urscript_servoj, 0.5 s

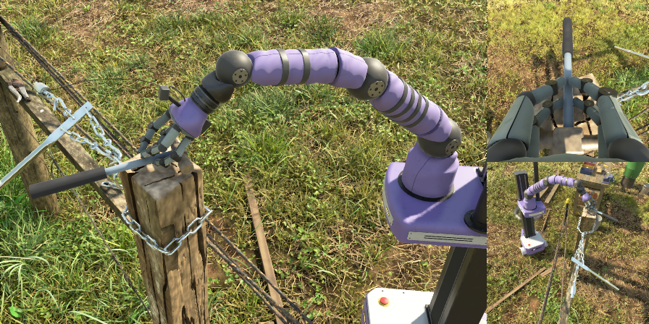R joints -30 43 -5 38 5 49 88, 763 372 1297, 68 36 -64, 47 -89 0, 3, tips 18 -10 146, 18 10 147, -18 13 143, -18 -13 143. Torso joints 580. Camera 468 1170 1917, 10 -78 -61, -99 -11 -1
servoj([-0.5206, 0.7559, -0.0955, 0.6658, 0.0894, 0.8494, 1.5403])
rq_move(248)
set_thumb([0.018, -0.010, 0.146])
set_index([0.018, 0.010, 0.147])
set_middle([-0.018, 0.013, 0.143])
set_ring([-0.018, -0.013, 0.143])
set_torso([0.580])

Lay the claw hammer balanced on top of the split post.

servoj([-0.5237, 0.7604, -0.0920, 0.6661, 0.0907, 0.8453, 1.5355])
set_index([0.018, 0.009, 0.147])
set_middle([-0.018, -0.002, 0.136])
set_ring([-0.018, 0.003, 0.136])
